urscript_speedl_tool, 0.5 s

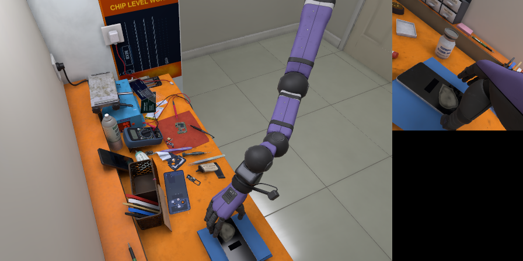R 98 821 351, 6 99 -14, -84 -2 -54, 85, tips 15 0 123, 21 99 120, 4 101 123, -12 99 119, -28 97 101. Base. Camera 877, 0 74 67, 100 0 0

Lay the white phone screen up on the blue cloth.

speedl(in_tool([-0.022, -0.079, -0.165, 0.00, 0.00, 0.00]), a=5)
rq_move(5)
set_thumb([0.000, 0.000, 0.000])
set_index([0.000, 0.000, 0.000])
set_middle([0.000, 0.000, 0.000])
set_ring([0.000, 0.000, 0.000])
set_little([0.000, 0.000, 0.000])
set_base([0.000, 0.000, 0.000])
